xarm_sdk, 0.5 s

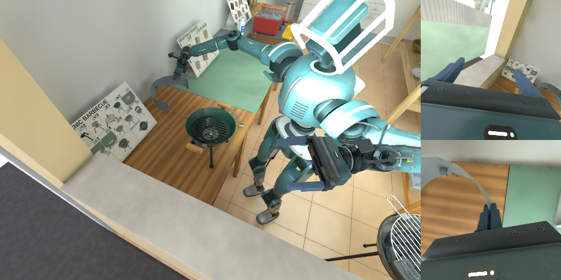R 489 -698 122, 39 -21 -90, -46 -89 1, 3. L 394 320 530, 95 -30 -7, -30 -95 1, 110. Base. Camera 648 504 941, -20 -59 -78, -95 32 0
right.set_servo_cartesian([489.5, -697.8, 122.5, 179.3, -26.4, -26.8])
right.set_gripper_position(26)
left.set_servo_cartesian([394.3, 319.6, 530.4, 172.6, -85.9, -9.9])
left.set_gripper_position(850)
base.move(0.0, 0.0, 0.0)

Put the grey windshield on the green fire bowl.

right.set_servo_cartesian([489.4, -697.8, 126.5, 179.9, -26.8, -27.2])
right.set_gripper_position(1)
left.set_servo_cartesian([394.1, 319.8, 530.2, 172.4, -85.9, -9.8])
base.move(-0.1, 0.3, -0.1)
